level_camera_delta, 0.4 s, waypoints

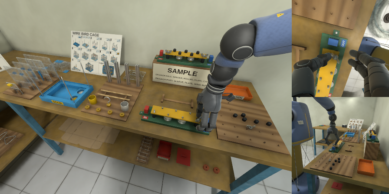R 247 479 374, -1 100 0, -10 -1 -100, 50, tips 0 -37 177, 15 36 178, -15 35 178. Camera 545, 0 67 74, 100 0 0

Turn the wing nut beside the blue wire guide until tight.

R504500490500500500489t500502500i500500500m500500500
